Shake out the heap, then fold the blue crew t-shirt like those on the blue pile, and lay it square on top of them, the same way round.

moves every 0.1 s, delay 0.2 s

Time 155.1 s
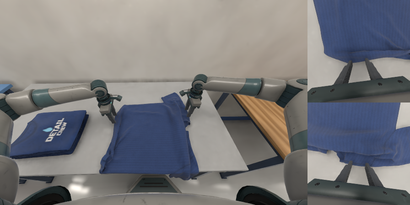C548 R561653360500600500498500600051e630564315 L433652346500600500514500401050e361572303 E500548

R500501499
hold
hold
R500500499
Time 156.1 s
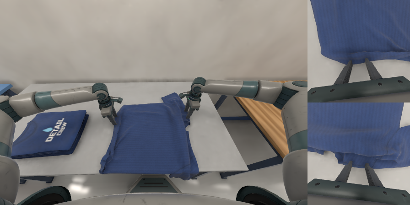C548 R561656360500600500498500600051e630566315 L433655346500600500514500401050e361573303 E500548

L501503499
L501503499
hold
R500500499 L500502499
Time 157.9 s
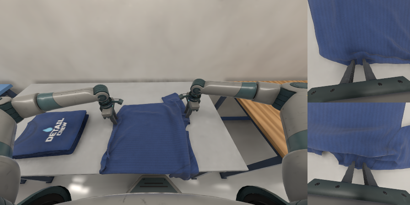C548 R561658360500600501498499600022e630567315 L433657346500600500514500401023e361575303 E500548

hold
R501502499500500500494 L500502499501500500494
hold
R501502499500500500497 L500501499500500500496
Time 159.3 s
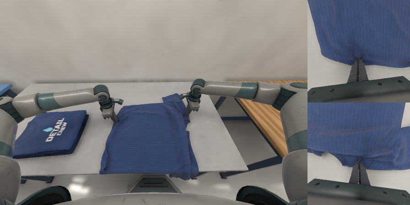C548 R561658360499600500498500600004e630567315 L433658346500600500514500401003e361575304 E500548

L500501499
hold
hold
R501502499 L500502500
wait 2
R503499500 L498497500
R505496502500500499500 L496491501501501500500
R508490504 L493483503501502500500
R509486505 L492476504500503500500
R509485505 L492476503
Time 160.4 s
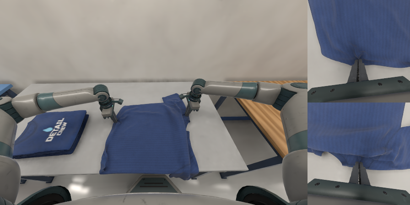C548 R561657360500600500498500600004e630567314 L432656347500600500514500401003e360574303 E500548

R507488503 L493480502500502500500
R505492502 L496488501
R503495501499500499500
hold
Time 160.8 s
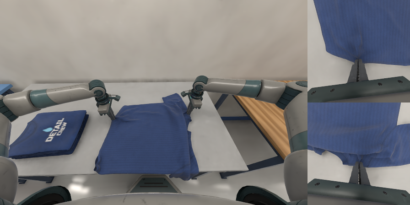C548 R564653362500600500498500600004e631564314 L430650348500600500511500401003e359570302 E500548

hold
R500500499500500500500
hold
L500499499
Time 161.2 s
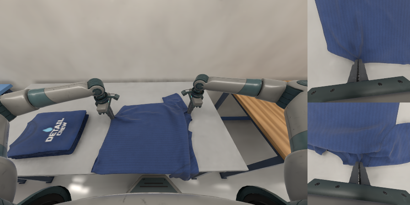C548 R564653362501600500498500600004e631564314 L429649348500600500511500401003e359570302 E500548

R502499499 L498498500
R504498500 L496498500
R506498501 L495497501
R507498502 L495498501500501500500
R508499502 L495497501
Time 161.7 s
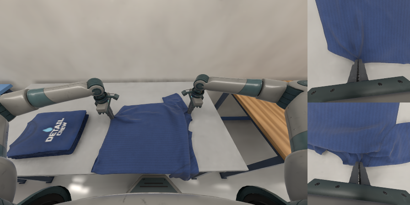C548 R565653363500600500498500600004e631564313 L428649348500600500511500401003e358570301 E500548

R508499502 L494498501
R508499501 L494497501
R507498501 L494497500
R507498501 L494497500
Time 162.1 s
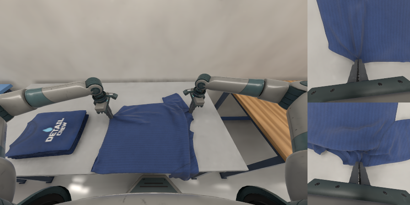C548 R568652363500600500498500600004e633564312 L427648349500600500510500400003e357569300 E500548

R507498501 L494498500
R508498501 L494498501
R508498502 L494498501500501500500
R508498502 L494497501
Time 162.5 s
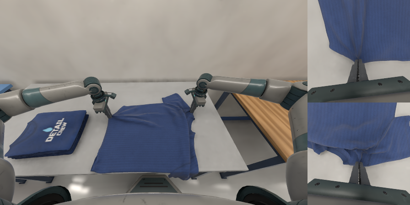C548 R570652364500600500498500600004e634564312 L425648349500600500510500400003e357569299 E500548

R508499502 L494497501
R508499501 L494497501
R508499501 L494497501
R507498501501500500500 L494497501
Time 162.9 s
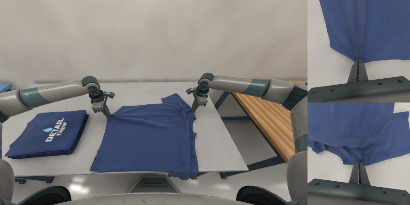C548 R573652365500600500498500600004e635564311 L423647350500600500509500400003e356568298 E500548

R507498502 L494497501
R507498502 L494498501500501500500
R508498502 L494498501
R508498502 L494498501
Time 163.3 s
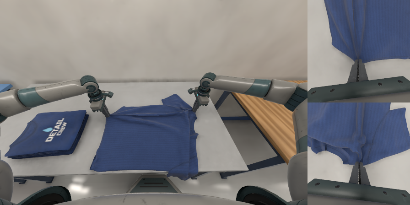C548 R575652366500600500498500600004e636563310 L421646350500600500509500400003e355568297 E500548

R508498501 L494497501
R508498501 L494497500
R508499501 L493497500
R508499502 L493497500
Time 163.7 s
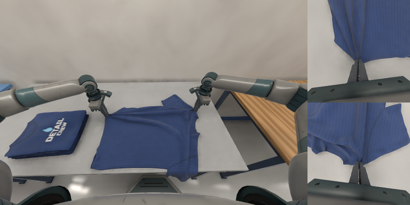C548 R577651366500600500498500600004e637563309 L419646351500600500508500400003e354567296 E500548

R508499502 L493497501500501501500
R508498502 L494497501
R499499498 L501500499500500500500
hold
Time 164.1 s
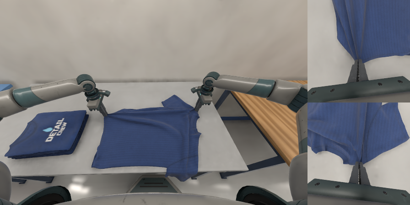C548 R579651367500600500498500600004e638563308 L417645352500600500507500400003e354567296 E500548

hold
hold
hold
hold
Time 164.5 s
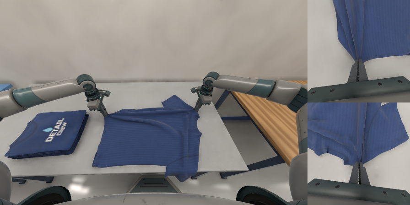C548 R579651367500600500498500600004e637563308 L418646351501600500508500400003e354567296 E500548

hold
hold
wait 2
R501498500 L502491503500501501500
R501497502 L505481508
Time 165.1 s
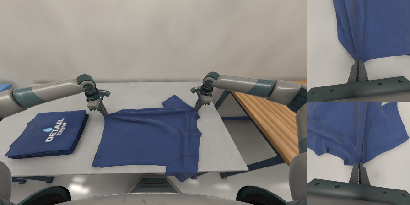C548 R578651367500600500498500600004e637563308 L418646351501600500508500400003e354567296 E500548

R501496504 L509468515
R501496505 L511459519
R501495505 L513453522
R501494505 L513451524
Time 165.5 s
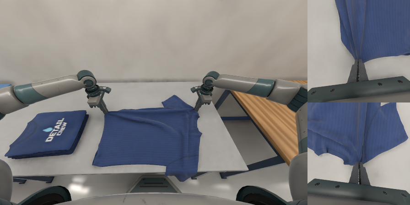C548 R579651368500600500498500600004e637563309 L420638355500600500507500400003e356565299 E500548

R501494506 L514450524500501501500
R500494506 L513452523
R500495505 L512459520e517480520
R500496503 L509468514
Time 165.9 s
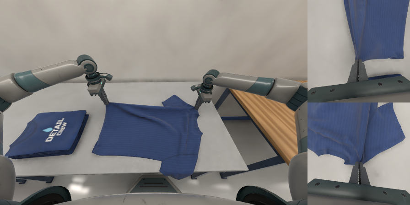C548 R579649370500600500498500600004e636562309 L424622363500600500507500400003e361559306 E500548

L505480508
hold
hold
L500498500
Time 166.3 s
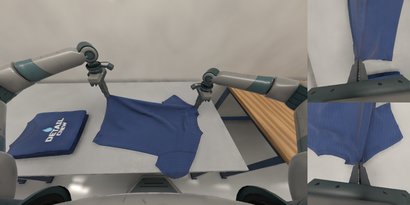C549 R579648371500600500498500600004e635562310 L426614367499600500507500400003e364554310 E500548

hold
hold
hold
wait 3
R501501499 L499507501
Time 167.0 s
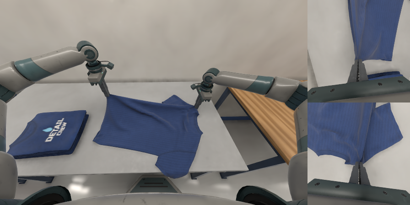C549 R579648371500600500498500600004e636562310 L427614367499600500507500400003e364554310 E500548

R501502499499500500500 L498515503
R501505499 L497527503502500499500
R501506499 L496535501504500499500
R501506498 L495539494507500499500
R501505498 L495539486509500499500
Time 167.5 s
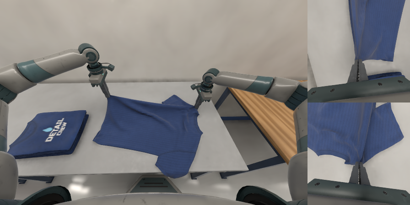C549 R579649371500600499498501600004e635563310 L426620368500600500507500400003e364558309 E500548

R501504498 L495536479511500500500
R501504498 L496534474511500500500
R501504498 L497533473510500500500
R501505498 L497534473509500499500
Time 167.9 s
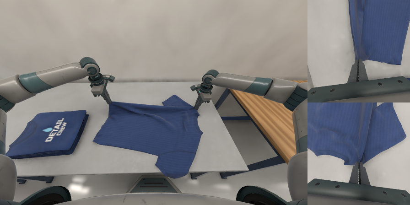C549 R579651371500600499498501600004e635564310 L425632364500599510507510401003e358564302 E500548

R501506498 L496535474509500499500e485513476
R501507497 L496534475508500499500e488514478
R500506497 L497529478507500500500
R500504498 L498522483505500500500
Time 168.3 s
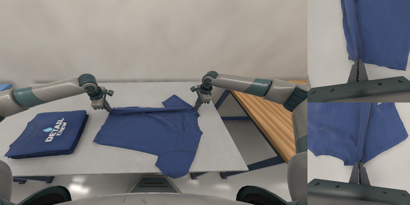C548 R580653370500600499498501600004e635565310 L423644356500598521507521402003e353569294 E500548

R500502499 L499513489
hold
R501500499
hold
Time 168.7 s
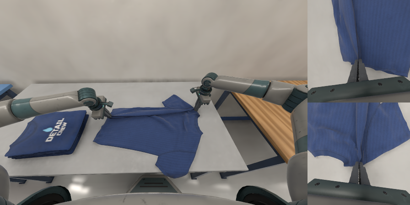C548 R580655370500600499498501600004e635565310 L423651351500597526507526404003e351572290 E500548

hold
hold
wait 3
R500499499500500501540 L500500499500500500540
R499500499501500501540 L501501499500500500540
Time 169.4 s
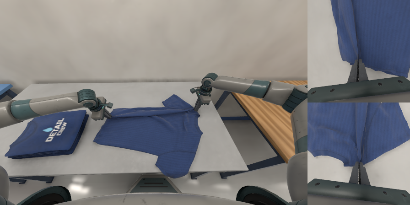C548 R580655370500600499498501600004e635565310 L423651351500597526507526404003e351572290 E500548

R499500499501500500524 L502502499500500500534
R498500499501500500500 L503502499
R499500499 L503502499
R499500499 L502502499
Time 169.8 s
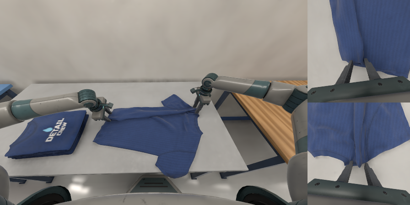C548 R579655370500600500498500600045e636566309 L423652351500597526507526404045e351572290 E500548

R499500499
L501501499
hold
hold
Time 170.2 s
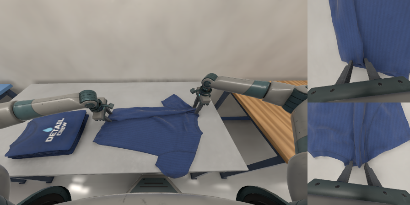C548 R579656370500600500498500600045e636566309 L424653351500597526507526404045e351573291 E500548

hold
hold
R500490501500499500500 L499491499499500501500
R500479503500498500500 L498482499497501501500
R500464508500495500500 L498470500494501501500
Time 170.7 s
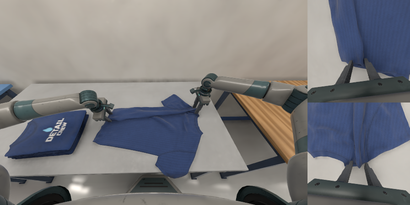C548 R579655370500600500498500600045e636566309 L424652351500597525507525403045e351573291 E500548

R498456513500493499500e493478510 L498464501491502501500
R491460523500488499500 L500466506490501500500
R481469533500485500500 L502473511490501500500
R470481538500484500500 L505482516491501500500
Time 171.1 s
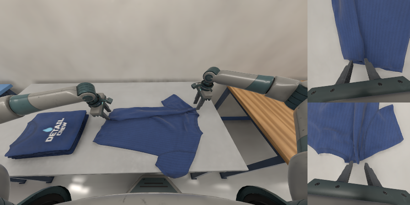C548 R578643374500600500491500600045e634560312 L423643352500598518505518402045e352568294 E500548

R463487539500485500500 L507488518492501500500
R458491537500487500500 L510492519494501500500e519494525
R455493535500489500500 L510493519495501500500
R454495534501490500500 L511495518495500500500
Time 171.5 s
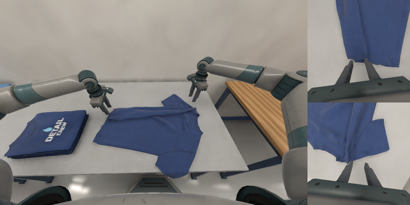C549 R568638386500600500474500597045e622558321 L425638357500600509504509400045e357565300 E500548

R454497534501491500500 L511496519496500500500
R454498534501491500500 L512498519496500501500
R454498533501492500500e439501527 L512498519497501501500
R461498527501494500500 L511498516497500500500
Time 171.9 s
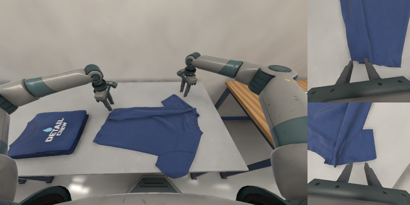C549 R553637398500600499464501593045e606559331 L428637364500600503504503400045e363565307 E500548

R470498521501496500500 L508498511498500500500
R482498512501497500500 L506499506499500500500
hold
hold
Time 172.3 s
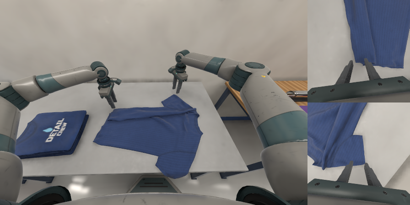C549 R542638405500600499459501591045e592559336 L431637368500600500504500400045e368565311 E500548

R501499499501500500500
hold
hold
R500499499500499500505 L500499499500496500500
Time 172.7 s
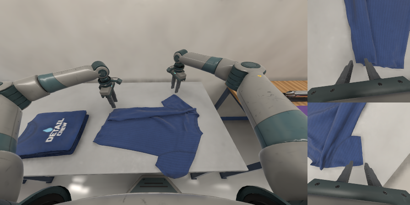C549 R542638406500600500458500591045e591559337 L432637368500600500504500400045e368565312 E500548

L500499499500491501500
R500500499500498500500 L500499499499484501500
R501501499500497500500 L500500499499479501500
R501502500500496500500 L500501499499476501500
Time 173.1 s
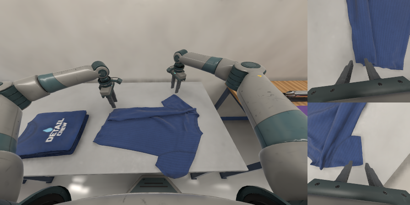C549 R542638406500600500457500590050e591559337 L431638368499600500511500401045e368565312 E500548

R501502500500496500500 L499502499499475502500
R501503500501496500500 L499503499499474502500
R501503500501496500500 L499504499499474502500
R502505499501496500500 L500505499499474502500
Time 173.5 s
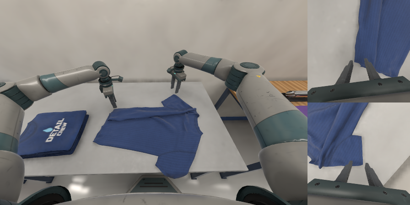C549 R542639406500600500453500588050e590560337 L431638368498600498538499407045e369566313 E500548

R501505499500496500500 L500505499499475502500
R501506499500496500500 L501506499499475502500
R501506500500495500500 L500506499499475501500
R501507500500496500500 L500507499499474501500e505504504
